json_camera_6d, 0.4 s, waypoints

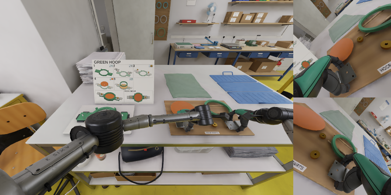R 484 151 573, 3 79 62, 2 -62 79, 54, tips 16 13 124, 24 82 125, 7 82 125, -10 41 57, -21 40 52. L 212 151 573, -3 78 62, 1 62 -78, 54, tips 15 -13 124, 24 -83 126, 6 -82 125, -10 -41 58, -22 -41 53. Base. Head 0 38. Camera 497, 0 -79 -62
{"right": {"position": [0.484, 0.151, 0.573], "rotation": [-0.999, 0.014, 0.033, 0.017, -0.617, 0.787], "gripper": 0.054, "thumb": [0.016, 0.013, 0.124], "index": [0.024, 0.082, 0.125], "middle": [0.007, 0.082, 0.125], "ring": [-0.010, 0.041, 0.057], "little": [-0.021, 0.040, 0.052]}, "left": {"position": [0.212, 0.151, 0.573], "rotation": [0.999, 0.019, 0.027, 0.009, 0.622, -0.783], "gripper": 0.054, "thumb": [0.015, -0.013, 0.124], "index": [0.024, -0.083, 0.126], "middle": [0.006, -0.082, 0.125], "ring": [-0.010, -0.041, 0.058], "little": [-0.022, -0.041, 0.053]}, "base": [0.000, 0.000, 0.000], "head": [-0.001, 0.664]}

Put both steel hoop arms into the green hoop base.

{"right": {"position": [0.441, 0.116, 0.552], "rotation": [-0.999, 0.017, 0.035, 0.017, -0.617, 0.787], "gripper": 0.039, "thumb": [0.016, 0.023, 0.124], "index": [0.024, 0.077, 0.125], "middle": [0.006, 0.076, 0.124], "ring": [-0.010, 0.044, 0.055], "little": [-0.021, 0.041, 0.051]}, "left": {"position": [0.170, 0.118, 0.552], "rotation": [0.999, 0.022, 0.027, 0.008, 0.617, -0.787], "gripper": 0.039, "thumb": [0.015, -0.022, 0.123], "index": [0.024, -0.078, 0.125], "middle": [0.006, -0.076, 0.124], "ring": [-0.011, -0.043, 0.055], "little": [-0.022, -0.041, 0.051]}, "base": [0.000, 0.000, 0.000], "head": [-0.001, 0.663]}
